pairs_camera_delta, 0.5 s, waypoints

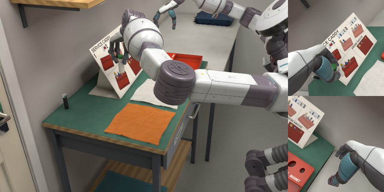R 138 -450 1930, 2 86 51, -97 -10 21, 86, tips 22 4 154, 30 111 155, 6 111 154. L -112 -179 1468, 2 86 51, 74 33 -59, 20, tips 21 -37 153, 30 -78 155, 6 -77 154. Base. Camera 799, -3 -86 -51

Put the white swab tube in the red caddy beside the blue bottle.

R: position x=+0 y=+0 z=+0 grip=+1 thumb thumb_x=+0 thumb_y=+0 thumb_z=+0 index index_x=+0 index_y=+0 index_z=+0 middle middle_x=+0 middle_y=+0 middle_z=+0 | L: position x=+74 y=-102 z=+157 rotation rx=-0.1 ry=+2.0 rz=+0.4 grip=-14 thumb thumb_x=+2 thumb_y=-15 thumb_z=-4 index index_x=-1 index_y=+11 index_z=-3 middle middle_x=+0 middle_y=+4 middle_z=-1 | base forward=+0 left=+0 turn_left=+0.0
